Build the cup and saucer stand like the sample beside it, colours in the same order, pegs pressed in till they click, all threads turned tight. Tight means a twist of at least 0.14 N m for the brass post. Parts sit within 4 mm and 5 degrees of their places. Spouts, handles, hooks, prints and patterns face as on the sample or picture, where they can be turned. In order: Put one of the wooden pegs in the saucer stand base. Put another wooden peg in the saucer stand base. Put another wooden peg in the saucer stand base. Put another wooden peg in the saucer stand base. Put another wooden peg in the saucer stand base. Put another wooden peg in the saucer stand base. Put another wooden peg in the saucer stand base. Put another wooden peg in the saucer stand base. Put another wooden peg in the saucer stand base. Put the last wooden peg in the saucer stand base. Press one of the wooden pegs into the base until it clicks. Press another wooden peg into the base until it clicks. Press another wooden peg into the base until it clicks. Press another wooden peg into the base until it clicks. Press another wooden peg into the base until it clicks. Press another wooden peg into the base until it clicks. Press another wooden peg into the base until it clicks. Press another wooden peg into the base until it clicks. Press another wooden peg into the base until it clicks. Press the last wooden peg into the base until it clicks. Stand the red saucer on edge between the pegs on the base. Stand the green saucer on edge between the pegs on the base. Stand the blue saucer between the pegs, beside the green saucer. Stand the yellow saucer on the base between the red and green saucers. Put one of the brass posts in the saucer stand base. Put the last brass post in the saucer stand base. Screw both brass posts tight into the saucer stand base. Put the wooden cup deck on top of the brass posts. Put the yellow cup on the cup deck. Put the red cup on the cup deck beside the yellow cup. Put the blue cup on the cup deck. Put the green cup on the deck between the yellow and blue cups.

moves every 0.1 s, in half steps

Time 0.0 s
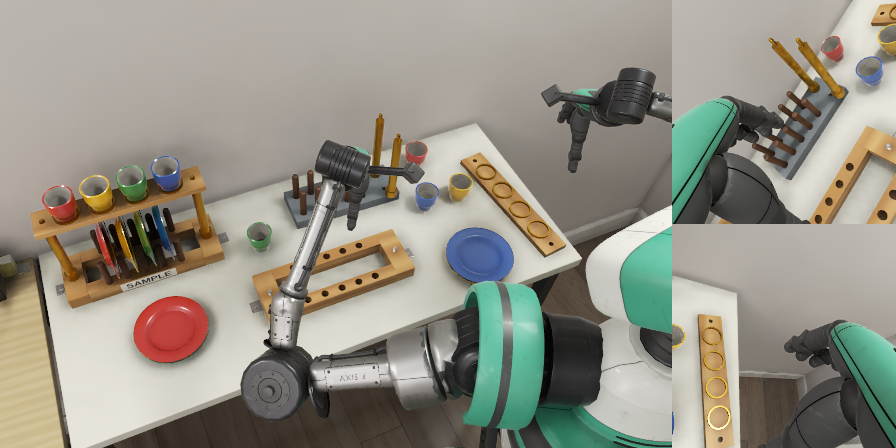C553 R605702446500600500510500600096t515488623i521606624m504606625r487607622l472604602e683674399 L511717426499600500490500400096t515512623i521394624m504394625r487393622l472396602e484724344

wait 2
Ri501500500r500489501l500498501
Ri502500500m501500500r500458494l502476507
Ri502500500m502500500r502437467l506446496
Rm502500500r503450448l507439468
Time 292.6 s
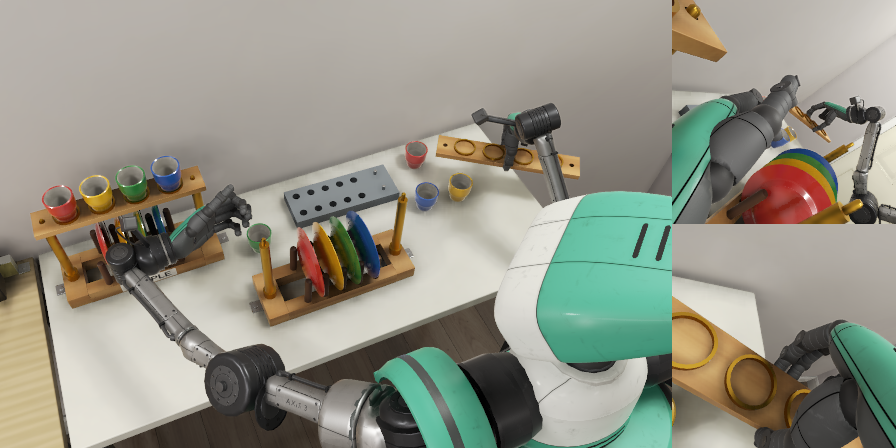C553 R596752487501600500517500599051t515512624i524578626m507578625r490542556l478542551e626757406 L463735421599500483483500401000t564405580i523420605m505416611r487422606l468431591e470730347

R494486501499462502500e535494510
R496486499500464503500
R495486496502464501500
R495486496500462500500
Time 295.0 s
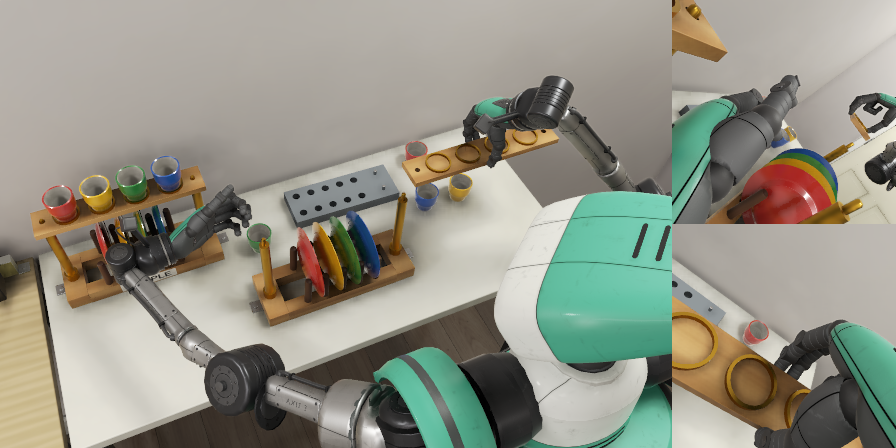C553 R571717455500600500461500592051t515512624i524578626m507578625r490542556l478542551e643726427 L463736420599500483483500401000t564405580i523420605m505416611r487422606l468431591e471730347

Re515486504
Re538462506
Re551444506
Re550436503
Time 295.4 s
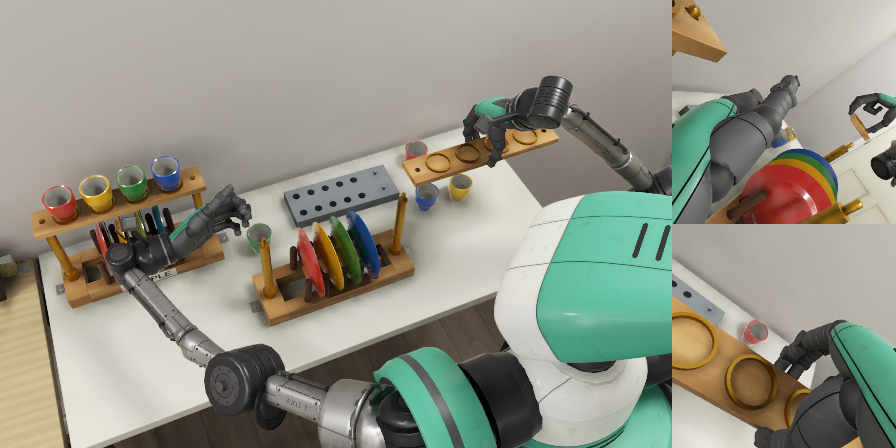C553 R571717455500600500461500592051t515512624i524578626m507578625r490542556l478542551e649719428 L463735421599500483483500401000t564405580i523420605m505416611r487422606l468431591e470730347

Re547436501
R500496500e542436497
Re536436495
Re535436491
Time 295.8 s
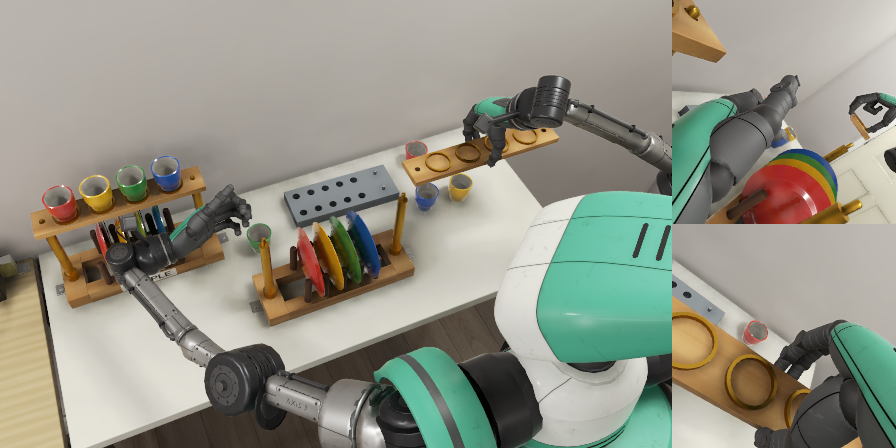C553 R571717456500600500461500592051t515512624i524578626m507578625r490542556l478542551e657706428 L463736420599500483483500402000t564405580i523420605m505416611r487422606l468431591e470730347

Re530444490
Re522458491
hold
hold
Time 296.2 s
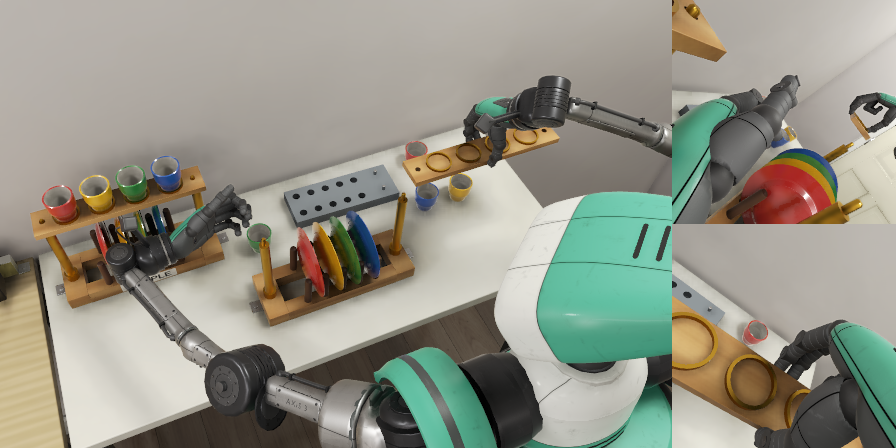C553 R571717455500600500461500592051t515512624i524578626m507578625r490542556l478542551e662697427 L463735420599500483483500401000t564405580i523420605m505416611r487422606l468431591e470730347

hold
R469496484
R439494468
R416494458
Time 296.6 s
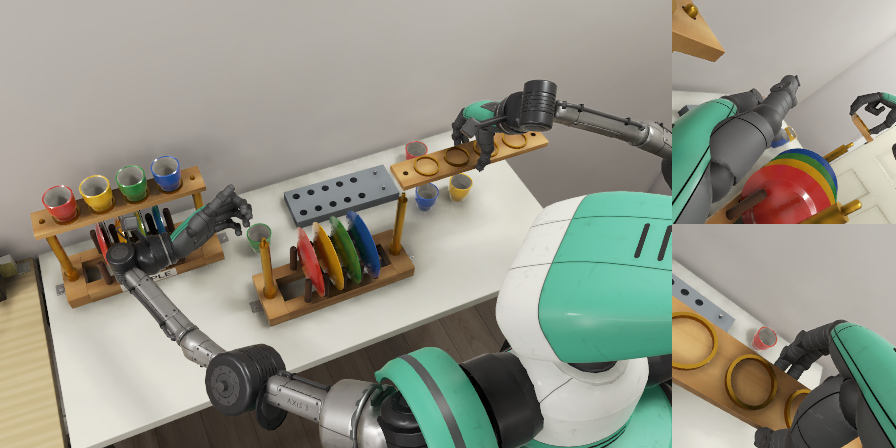C553 R563716451500600500461500592051t515512624i524578626m507578625r490542556l478542551e656697429 L463735420599500483483500401000t564405580i523420605m505416611r487422606l468431591e470730347

R409494455e415486522
R407492454e407480516
R410492453e409480510
R410492453e406482504
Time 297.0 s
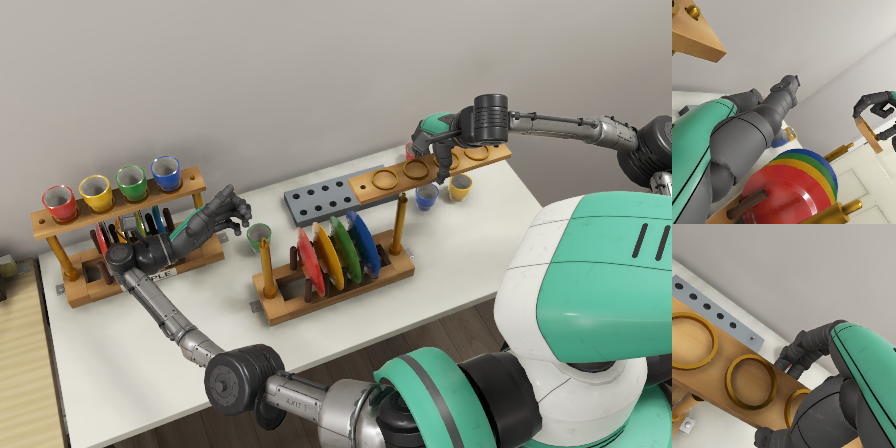C553 R544715442500600500461500592051t515512624i524578626m507578625r490542556l478542551e637693433 L463735420598500483483500402000t564405580i523420605m505416611r487422606l468431591e470730347

R410494453e408486498
R410492453e409482490
R410494453
R410496453e414472477
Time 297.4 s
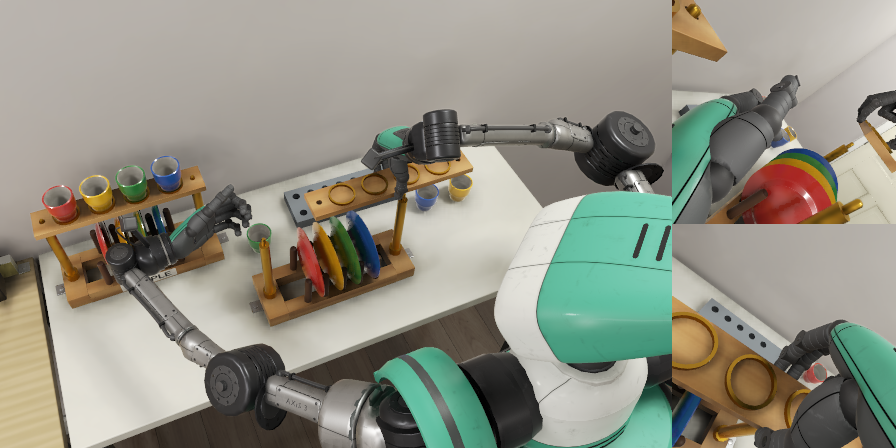C553 R527714433501600500461501592051t515512624i524578626m507578625r490542556l478542551e617690431 L463736420599500483483500402000t564405580i523420605m505416611r487422606l468431591e471730347

R410496453e418462469
R417500457e426474468
R428506462e435490470
R442512470
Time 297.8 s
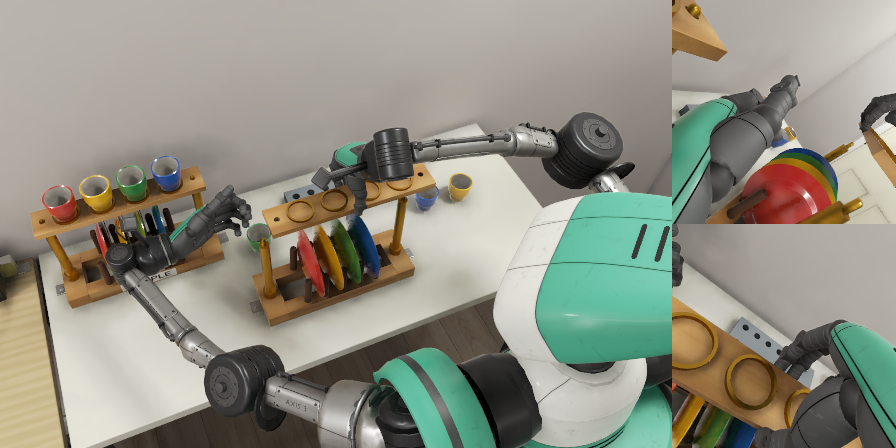C553 R510715424501600500461501592051t515512624i524578626m507578625r490542556l478542551e600685424 L463736420598500483483500402000t564405580i523420605m505416611r487422606l468431591e470731347

R457518480
R476522489e480504490
R489522494e495498496
R498512496e504498501
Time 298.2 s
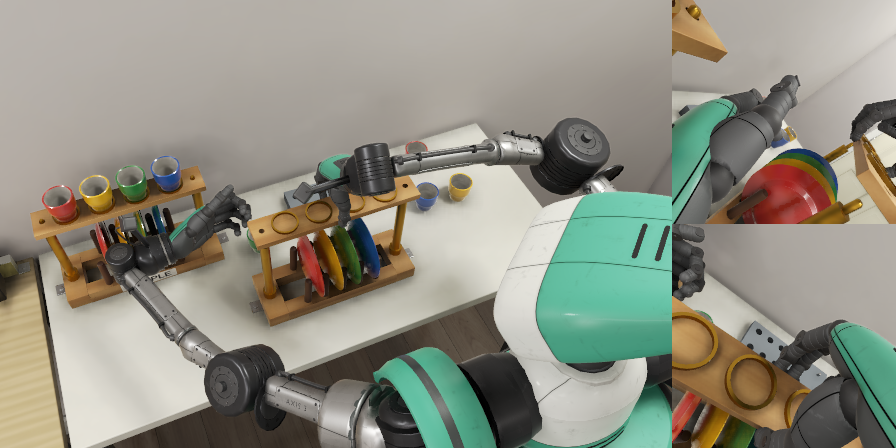C553 R503720421500600500461500592051t515512624i524578626m507578625r490542556l478542551e595685421 L463735420599500483483500401000t564405580i523420605m505416611r487422606l468431591e470730347

R501504498e502500501
Re502502501
hold
hold
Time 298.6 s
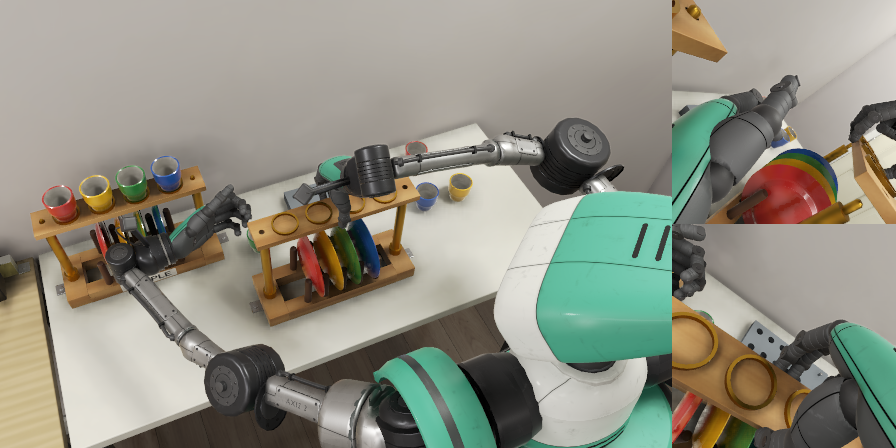C553 R503720421500600500461500592051t515512624i524578626m507578625r490542556l478542551e595685421 L463735420599500483483500401000t564405580i523420605m505416611r487422606l468431591e470730347

R502504501502500501500
R502510504503500500500
R502512504
R500512503
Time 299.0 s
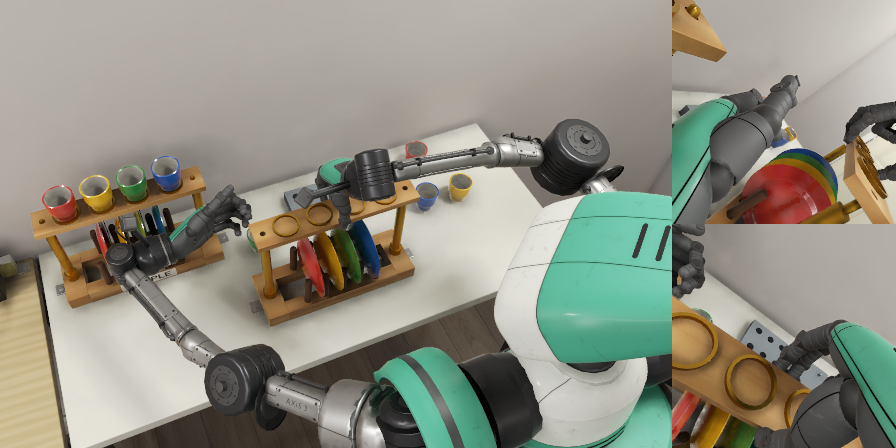C553 R504722422500600501461499592051t515512624i524578626m507578625r490542556l478542551e595686422 L463736420599500483483500401000t564405580i523420605m505416611r487422606l468431591e470730347

R500512500
R501512498
R501514498
R500516500
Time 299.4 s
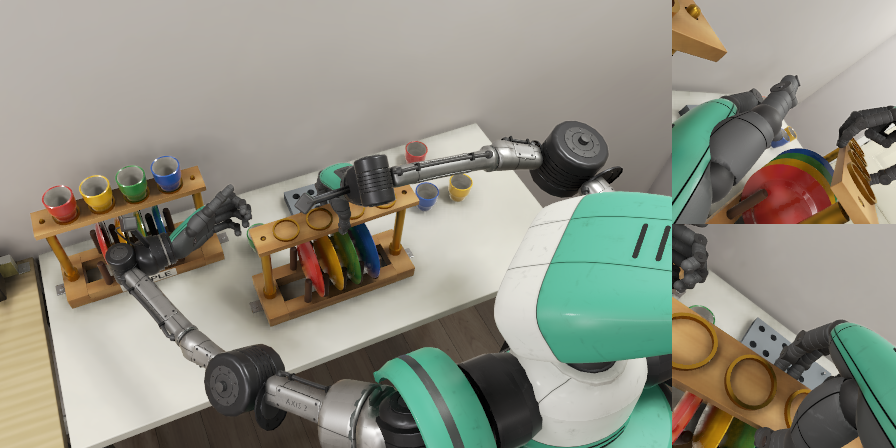C553 R503725422500600501460499592051t515512624i524578626m507578625r490542556l478542551e595688422 L463735420599500483483500401000t564405580i523420605m505416611r487422606l468431591e470730347

R500512500
R500508500
hold
hold
Rt500514499i499493499m500493498r500501500
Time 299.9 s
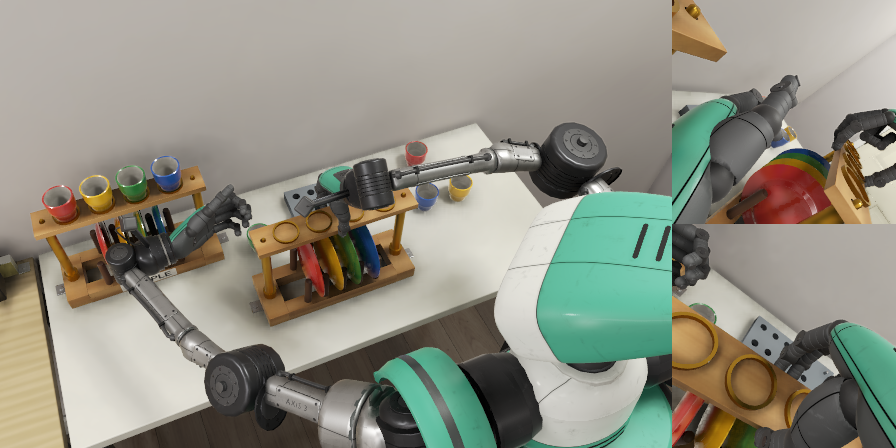C553 R503727422500600501461499592051t515512624i524578626m507578625r490542556l478542551e595689422 L463735420599500483483500401000t564405580i523420605m505416611r487422606l468431591e470730347

R500500500500498500500t500505500i500498500m500497500
R501498498t500499500i500501500m500501500r500499500
R501494498500500500500t500499500i500502500r500499500
R501484498t500499500i500502500m500502500
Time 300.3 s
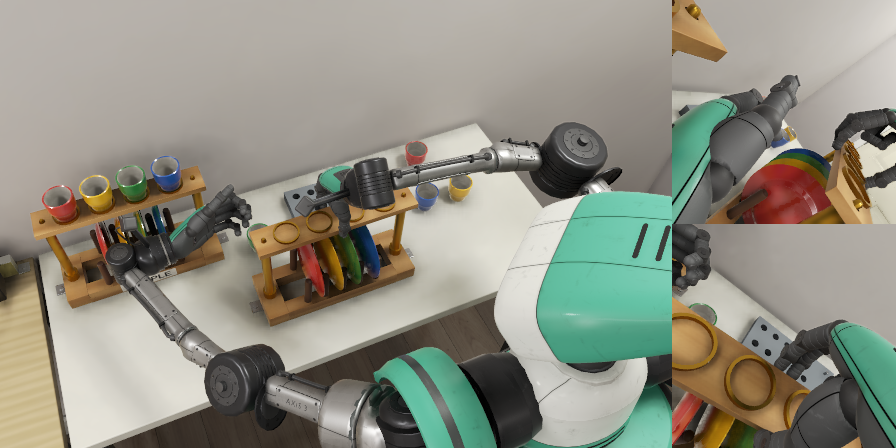C553 R503727422500600501460499592054t515510625i524580626m507580626r490541556l478542551e596688422 L463736420599500483483500401000t564405580i523420605m505416611r487422606l468431591e470730347

R500472500t500498500i500502500m500502500
R500458500t500495500i500506500m500507500r500500501l500499501e498474493
R505446504t500491500i500511500m500511500r500498503
R529448522t500490500i500512500m500512500r500499506l501498505
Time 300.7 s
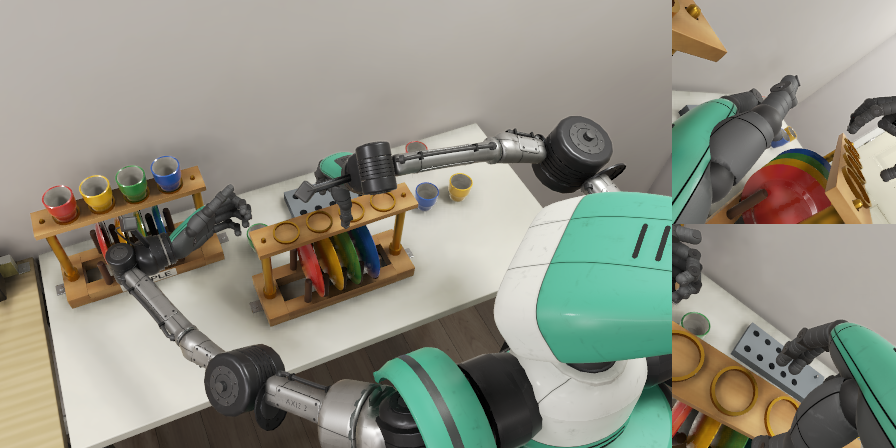C553 R504717423500600501460499592070t515503625i524589626m507589626r490540558l478541552e596684421 L463735420598500483483500402000t564405580i523420605m505416611r487422606l468431591e470730347

R555460543t500494500r500499504l501499504
R576480559r500500503l501498504
R584498565r500500502l500499504e584508535
R584512568r500500502l500500504e590514531
